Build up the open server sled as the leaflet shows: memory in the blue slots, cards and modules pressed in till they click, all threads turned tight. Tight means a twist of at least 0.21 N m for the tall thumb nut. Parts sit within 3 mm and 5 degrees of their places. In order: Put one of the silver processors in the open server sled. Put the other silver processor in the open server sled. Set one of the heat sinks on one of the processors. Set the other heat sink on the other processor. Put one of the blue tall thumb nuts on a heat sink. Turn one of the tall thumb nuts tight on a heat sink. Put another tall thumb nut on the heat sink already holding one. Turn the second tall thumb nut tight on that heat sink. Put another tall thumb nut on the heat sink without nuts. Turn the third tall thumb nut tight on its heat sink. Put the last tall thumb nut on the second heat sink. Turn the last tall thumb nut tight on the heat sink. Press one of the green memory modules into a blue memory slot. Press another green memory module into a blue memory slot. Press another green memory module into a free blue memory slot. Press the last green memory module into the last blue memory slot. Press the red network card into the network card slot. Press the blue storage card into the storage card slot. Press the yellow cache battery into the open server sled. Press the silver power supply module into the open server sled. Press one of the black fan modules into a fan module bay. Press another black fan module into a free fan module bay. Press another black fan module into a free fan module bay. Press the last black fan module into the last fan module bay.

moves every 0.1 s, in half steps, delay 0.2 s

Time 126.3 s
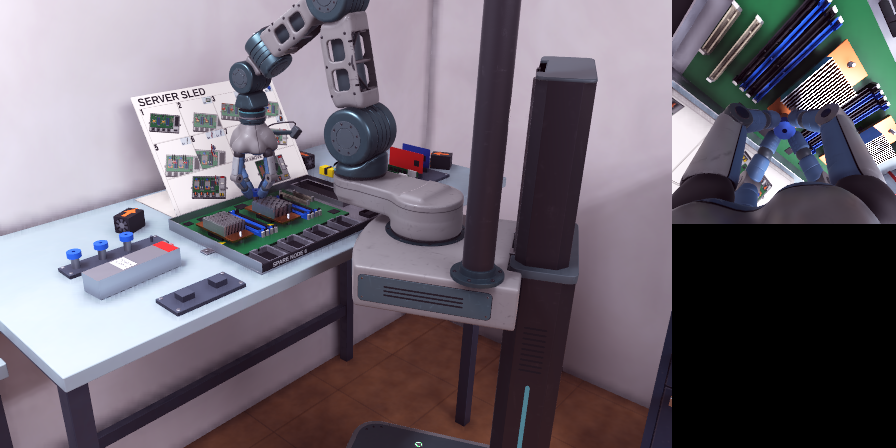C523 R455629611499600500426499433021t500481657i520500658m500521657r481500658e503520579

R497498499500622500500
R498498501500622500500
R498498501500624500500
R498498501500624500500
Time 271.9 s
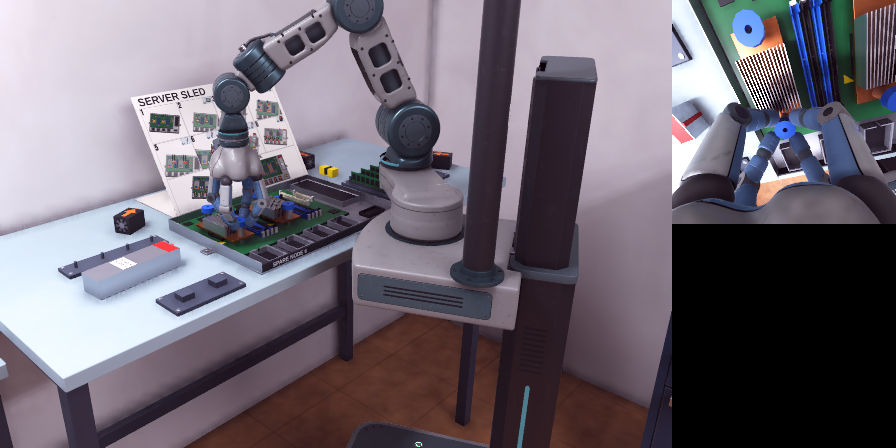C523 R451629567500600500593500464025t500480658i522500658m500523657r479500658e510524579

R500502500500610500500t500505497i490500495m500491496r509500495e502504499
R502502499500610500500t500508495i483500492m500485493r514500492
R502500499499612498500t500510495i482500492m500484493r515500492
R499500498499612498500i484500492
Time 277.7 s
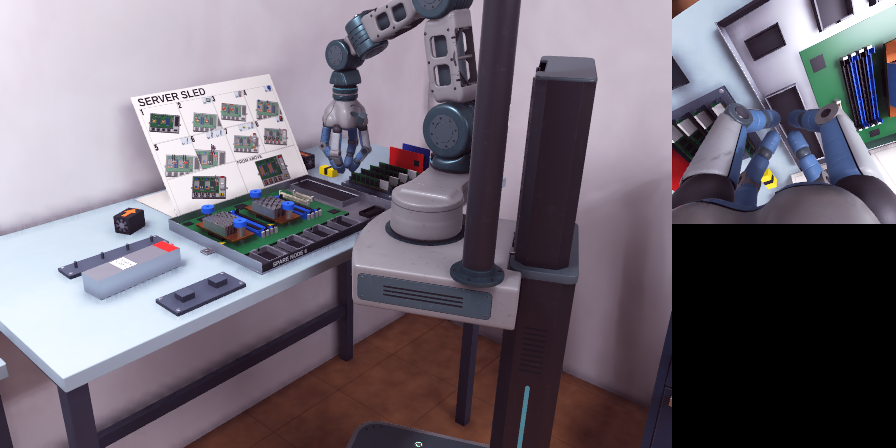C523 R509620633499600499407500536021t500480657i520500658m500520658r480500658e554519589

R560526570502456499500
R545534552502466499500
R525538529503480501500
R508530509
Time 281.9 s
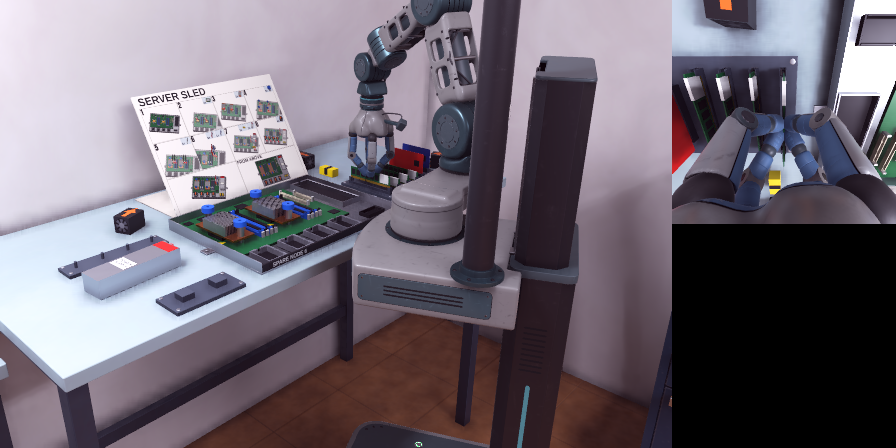C523 R524628650500600500400500499004t500488656i511500656m500511657r488500656e555523599

R413460421
R405480417
R404490415
R403496414
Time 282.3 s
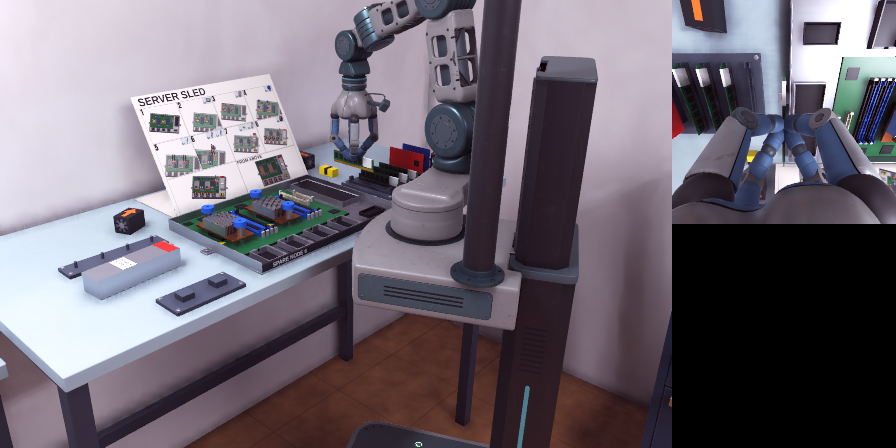C523 R510615638500600501400500499004t500488656i511500656m500511657r488500656e555520590

R403500414
R404500413
R403500414e448510502
R403502414
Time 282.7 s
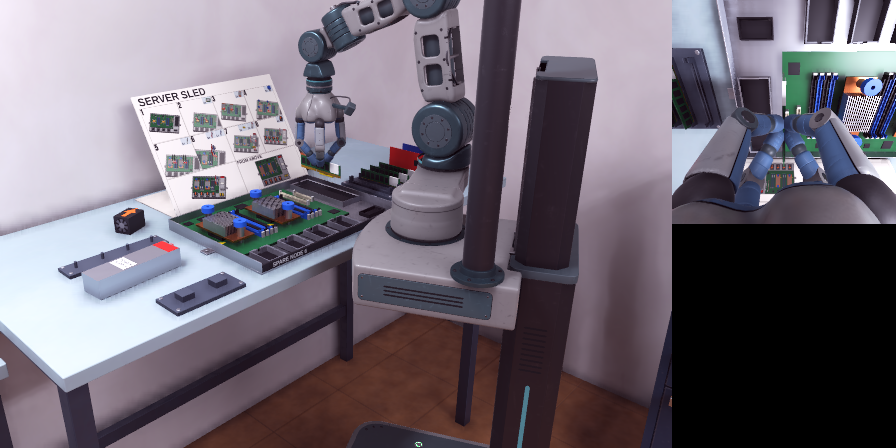C523 R490614621500600500400500499004t500488656i511500656m500511657r488500656e547519588

R407504413
R404510415
R405520417
R415536425
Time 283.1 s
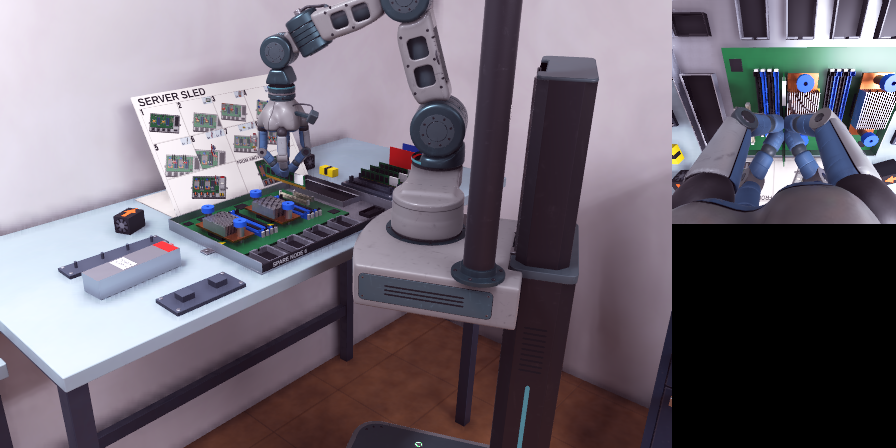C523 R470614603500600500400500500004t500488656i511500656m500511657r488500656e534521588

R428552437
R457558462
R482552484
R499532498
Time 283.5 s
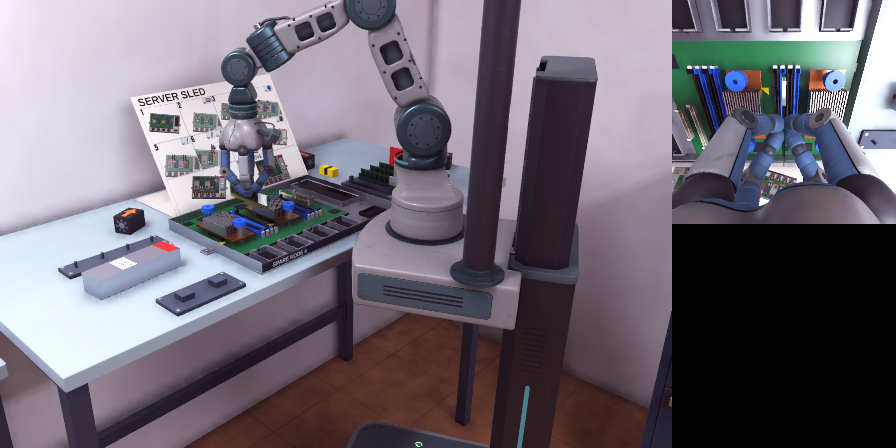C523 R452622587501600500400501499004t500488656i511500656m500511657r488500656e516524585

hold
hold
hold
hold
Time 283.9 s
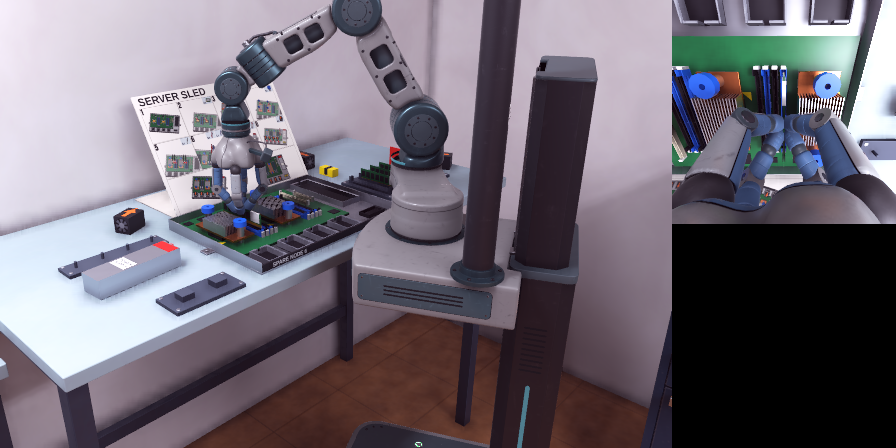C523 R450629585500600500400500499004t500488656i511500656m500511657r488500656e512527585

R500500500
R500504500
R500510500498500501500
R500512500
R500510500
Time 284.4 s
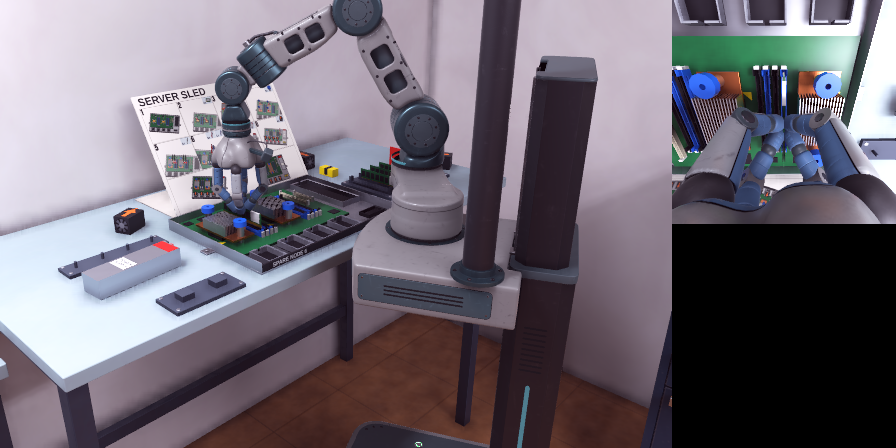C523 R450629585500600500400500499004t500488656i511500656m500511657r488500656e512527585

R500510500
R500510500
R500510500
R500510500
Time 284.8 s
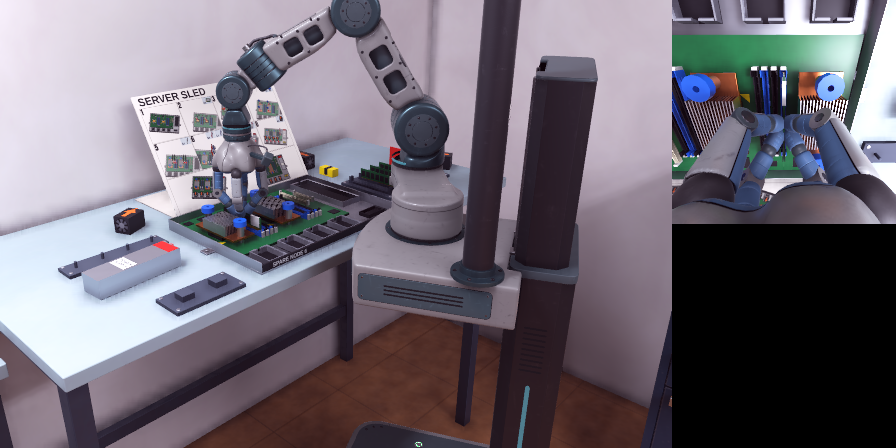C523 R450631585499600499400499499004t500488656i511500656m500511657r488500656e511527585

hold
hold
R500510500t500524484i464499471m500462469r537499471
R500514500t500528480i459500463m500457461r541500463
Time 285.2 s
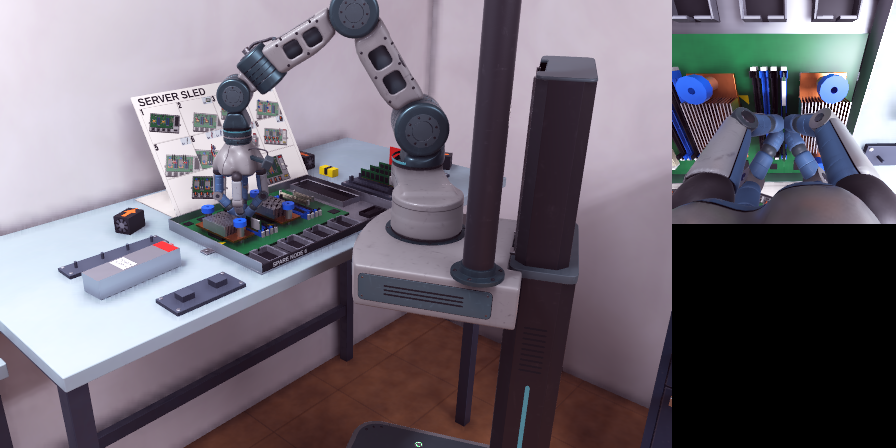C523 R450633585499600499400499499004t500488656i511500656m500511657r488500656e510528585

R500518500t500528479i458500462m500457460r542500462
R500524500
R500528500t500529478r542500461
R500532500
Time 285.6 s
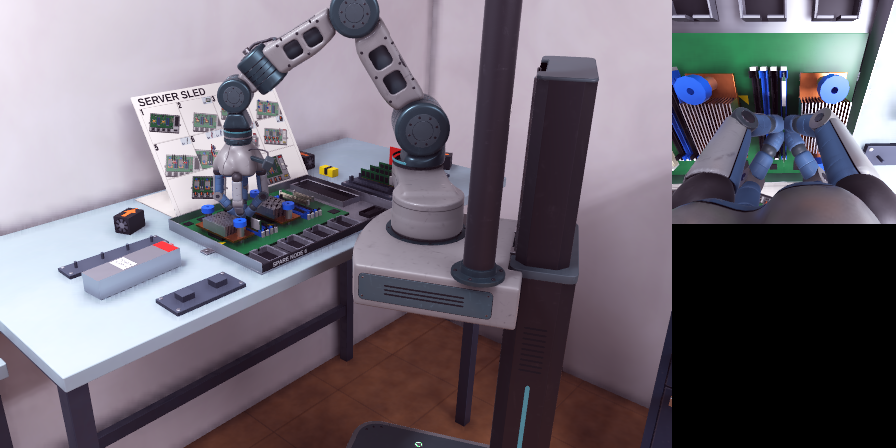C523 R450633585499600499400499499003t500489655i511500656m500511656r489500656e510528585

hold
hold
hold
R500516500
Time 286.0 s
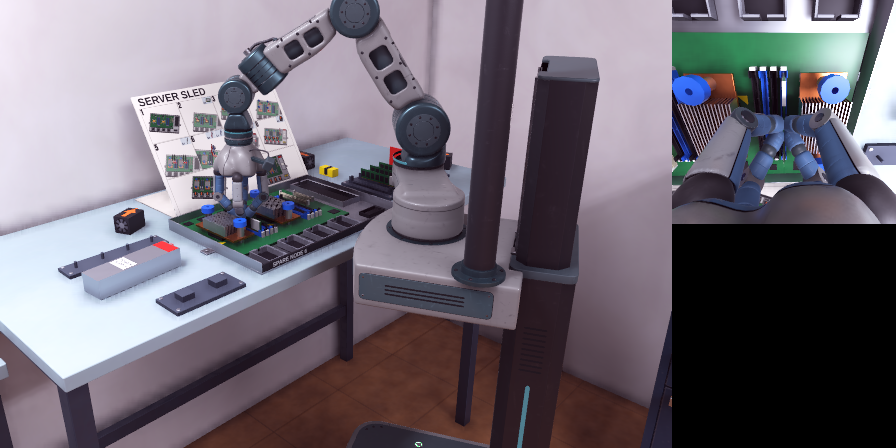C523 R450633585498600499400498499003t500489655i511500655m500511656r489500656e510528585

R500502500t500522485i466500474m500465473r534500474
R500500500t500508496i487500493m500487493r513500493
R501500502t500499500i501500500m500501500r499500500
Rt500497500i503500500m500503500r497500500
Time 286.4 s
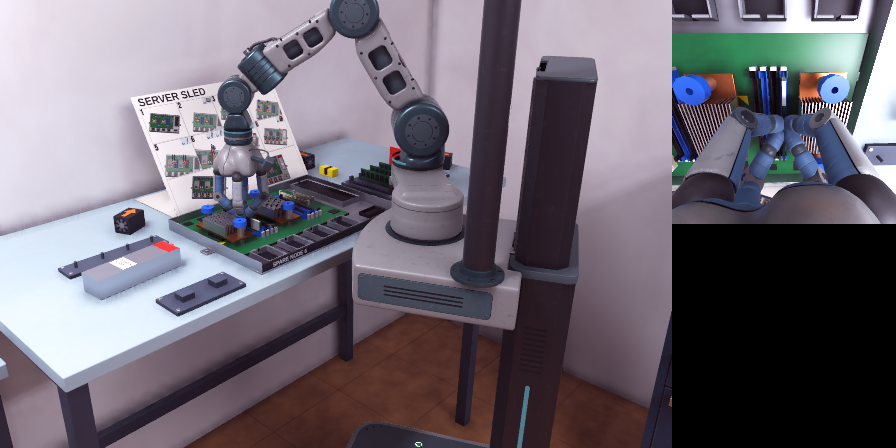C523 R450633585499600498400499499004t500489655i511500656m500511656r489500656e510528585

R502502503t500495499i505500499m500505499r495500499
Rt500481500i520500500m500521500r481500500
R505502504t500472501i531500501m500531500r472500500
R504500502t500481502i535500501m500535501r479500501
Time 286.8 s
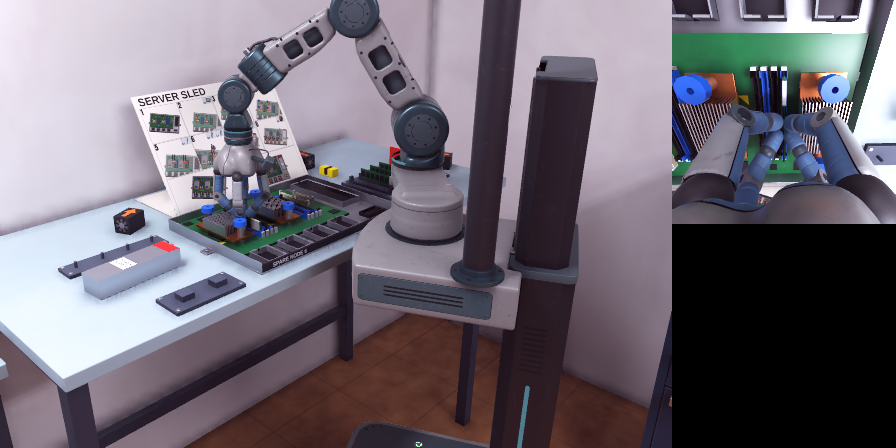C523 R450633585498600498400498499010t500484655i512500655m500512655r484500656e510527586

R499502498502498499500t500492501i532500501m500531501r490500501
Ri527500502m500526502
R492502491i525500503m500523502
Ri523500504m500521503
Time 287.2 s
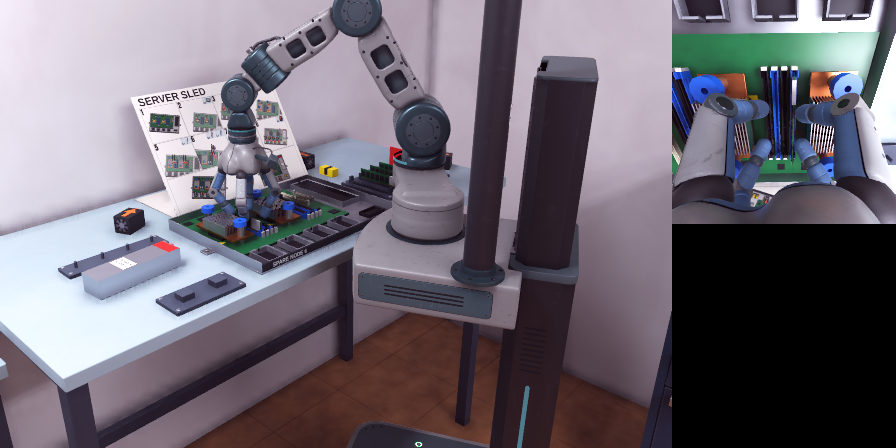C523 R452633588500600499400500500055t500462657i534500653m500535653r462500657e511527586

R491504487i521500505m500519504
hold
R491504487i520500506m500517505
R489504488i520500506m500516505
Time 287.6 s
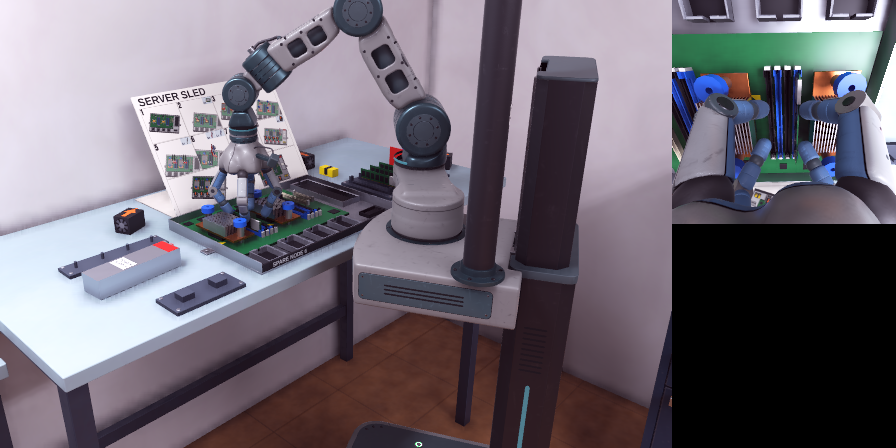C523 R453633588500600499400500501060t500462657i539500654m500541654r462500657e512527586

R490506490i519500506m500515505
Rm500514505
R493508490m500513504
Ri517500504m500512503
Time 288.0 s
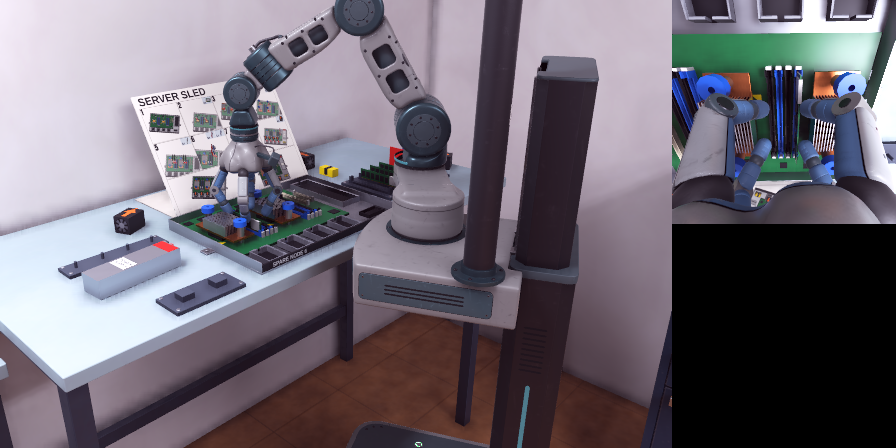C523 R453632589499600499400499500061t500462657i540500657m500542657r462500657e512527586

R493510490m500511502
Ri515500503m500509502
R493506490i514500502m500508502
R494484492m500507502
R503462498t500505500i504500501m500502500r506500500
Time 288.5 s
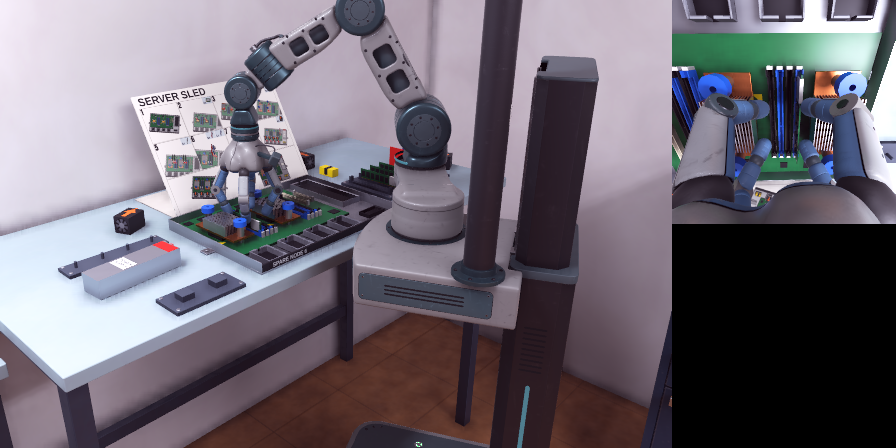C523 R453632589499600498400499500062t500462657i541500659m500543659r462500657e513527587

R529450524t500511500i497500499m500496498r512500500
R564456555t500511501i493500498m500493498r512500500
R587472581t500511500m500494498r512500500
R592486585t500503499i489500497m500491498r505500498
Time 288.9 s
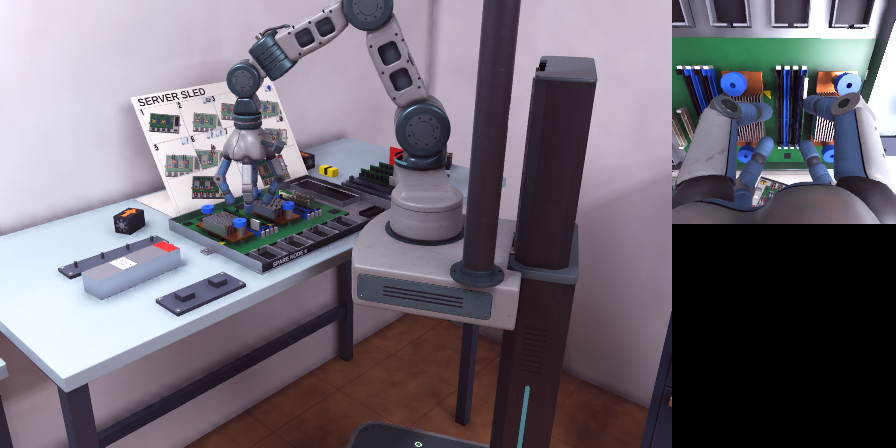C523 R457625592499600499400499499055t500469657i544500659m500543659r469500658e518524587

R593494584t500513494i472500490m500473491r521500490
R593498584t500504500i489500500m500489500r504500500
R595500586t500501501i491500501m500491501r500500502
R592500582i499500503m500498503r493500504e556504508
